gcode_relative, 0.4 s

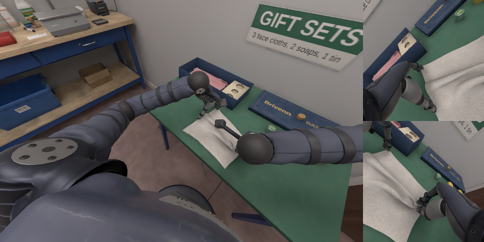R 387 -106 38, 0 -1 -100, 92 -40 0, 1, tips 18 35 125, 26 51 126, 8 51 124, -10 43 56, -22 41 51. L 520 63 39, -8 4 -100, -88 46 9, 96, tips 15 12 123, 24 -107 124, 7 -110 125, -10 -40 66, -22 -40 59. Base. Camera 116 30 496, 53 24 -81, 41 -91 0

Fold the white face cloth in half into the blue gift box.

T1 G91 G1 X0.0 Y0.0 Z0.0 A0.0 B0.0 C0.0 S0.0
T2 G91 G1 X-2.6 Y-0.3 Z-0.1 A-0.4 B-0.2 C-0.5 S87.0
T2 M100 (thumb) 0.0 -11.0 0.8
T2 M100 (index) -0.5 12.0 0.6
T2 M100 (middle) -0.1 12.7 -1.1
